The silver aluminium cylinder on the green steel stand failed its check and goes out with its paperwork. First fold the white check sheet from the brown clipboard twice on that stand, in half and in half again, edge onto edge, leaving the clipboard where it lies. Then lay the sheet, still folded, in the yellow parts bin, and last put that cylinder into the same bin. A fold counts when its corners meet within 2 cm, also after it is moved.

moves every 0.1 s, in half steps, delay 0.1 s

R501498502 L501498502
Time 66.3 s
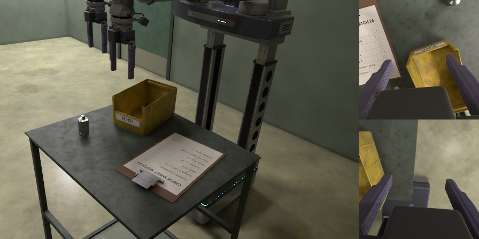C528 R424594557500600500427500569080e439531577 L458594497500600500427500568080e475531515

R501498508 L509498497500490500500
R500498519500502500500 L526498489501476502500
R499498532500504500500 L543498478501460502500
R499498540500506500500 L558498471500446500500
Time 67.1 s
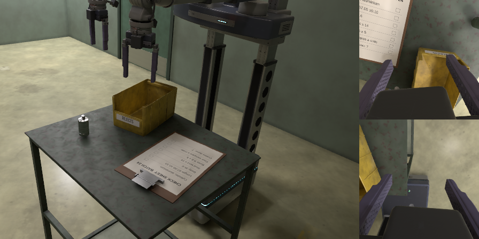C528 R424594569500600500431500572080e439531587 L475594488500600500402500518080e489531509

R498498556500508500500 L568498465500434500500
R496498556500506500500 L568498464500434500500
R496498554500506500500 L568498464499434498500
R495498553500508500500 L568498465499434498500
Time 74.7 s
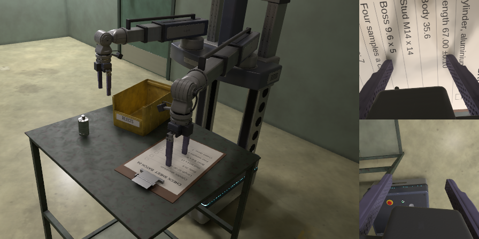C528 R422654594500600500440500580080e440592612 L508654470500600500442500418080e519592493

L514498521
L512498517
hold
hold
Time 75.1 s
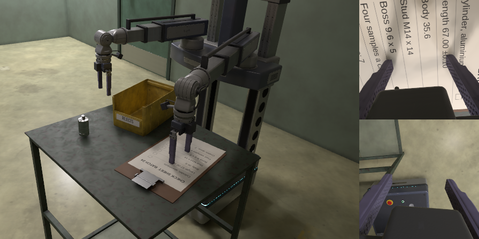C528 R422654594500600500440500580080e440592612 L510654474500600500443500418080e521592496

L501498502500500500490
L501498502500500500490
L501498502500500500490
L500498500500500500490
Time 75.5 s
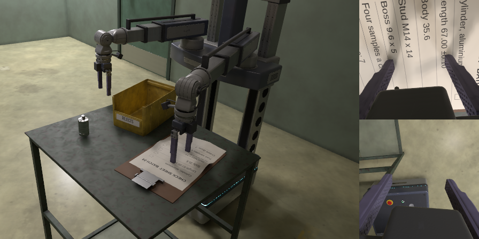C528 R422654594500600500440500580080e440592612 L511654474500600500443500418071e521592497

L500498500500500500490
L500498500500500500490
L501498502500500500490
hold
L500498500500500500490
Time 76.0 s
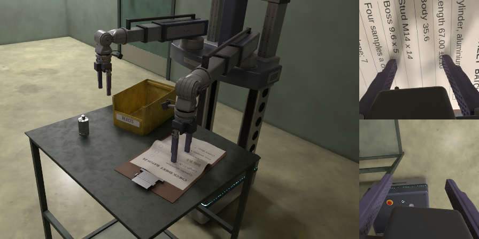C528 R422654594500600500440500580080e440592612 L511654474500600500443500418063e521592497

L500498500500500500490
L500498500500500500490
hold
hold
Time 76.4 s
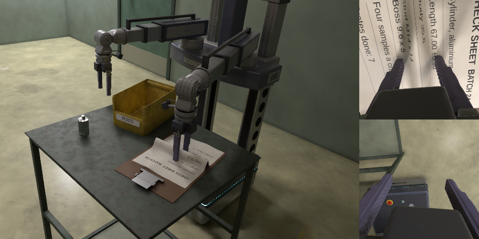C528 R422654594500600500440500580080e440592612 L511654474500600500443500418043e521592497

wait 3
R500494500 L500494500
R500482500e500484500 L500482500e500484500
R501468502e500470500 L501468502e498470501
R501464502e500466500 L499464503e498466501
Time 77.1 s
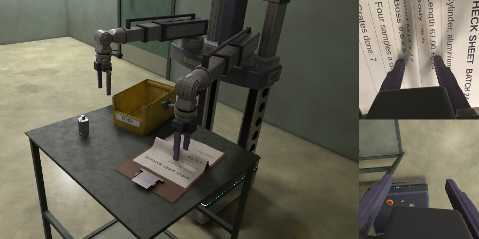C528 R422653594500600500440500580080e440590612 L511653474500600500443500418043e521590497

R501476502e500478500 L499474503e498478501
L500490500
hold
hold
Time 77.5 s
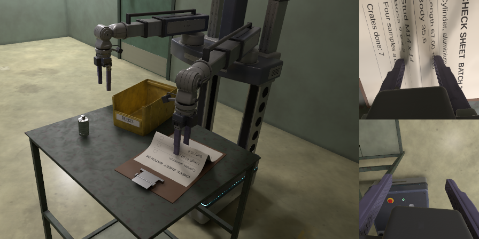C528 R422648594500600500440500580080e440586612 L511649474500600500443500418043e521586497

hold
L501498502500500500490
L501498502500500500490
L500498500500500500490
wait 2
L501498502500500500490
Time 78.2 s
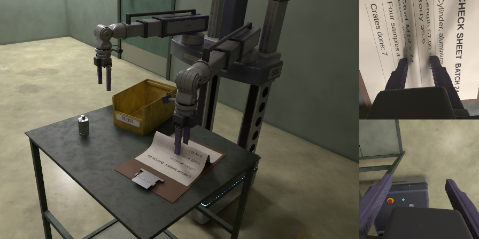C528 R422649594500600500440500580080e440586612 L511649474500600500443500418033e521586497

L501498502500500500490
L501498502500500500490
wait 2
L500498500500500500490
L500498500500500500490
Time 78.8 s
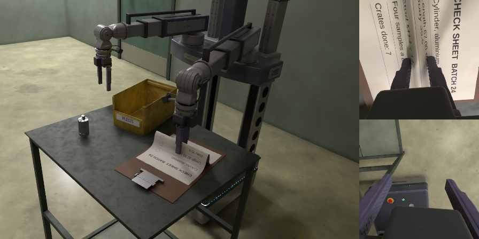C528 R422649594500600500440500580080e440586612 L511649474501600500443500418023e521586497

L501498502500500500492
L501498502500500500493
hold
L500498500500500500495
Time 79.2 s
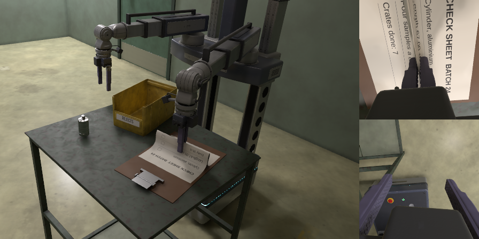C528 R422649594500600500440500580080e440586612 L511649474501600500443500418003e521586497

hold
hold
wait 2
L497498499490502508500
L494496496481502513500
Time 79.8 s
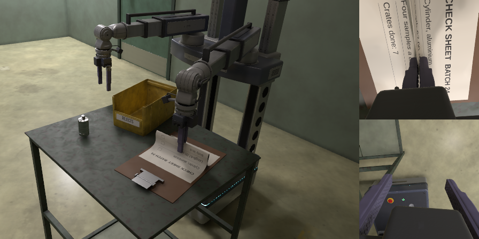C528 R422649594500600500440500580080e440586612 L511649474501600500443501418002e521586496

L494490494473500520500
L492482490466500525500
L492474488462500526500
L490466489462500526500
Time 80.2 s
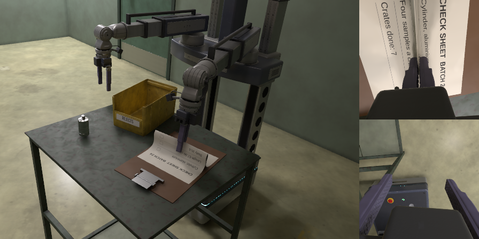C528 R422649594500600500440500580080e440586612 L509647472488598483443479420002e528586506

L491458486462500526500
L491450486463500528500
L492444488463500528500
L492438488462500526500
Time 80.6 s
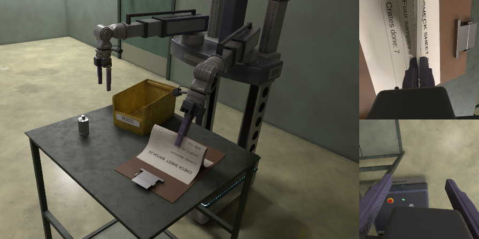C528 R422649594500600500440500580080e440586612 L507640470470586458450449430002e536586519

L492430488462500526500
L495432493466500525500
L508460510
L521500529502500499500
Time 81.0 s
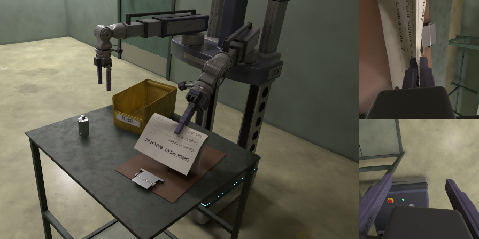C528 R422649594500600500440500580080e440586612 L506627467456566439462425447002e543586529

L527536539518500485500
L530556544530500477500
L530562544538500474500
L530558544539500473500
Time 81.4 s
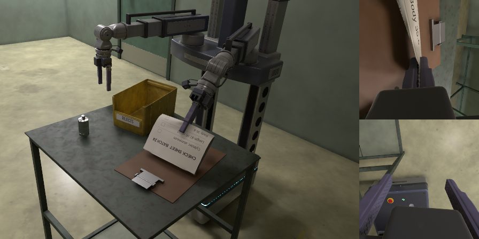C528 R422649594500600500440500580080e440586612 L511632474461574445457432440002e545586532

L526544538532500476500
L521530529526500483540
L512514517514500491540
L504504505505500496540
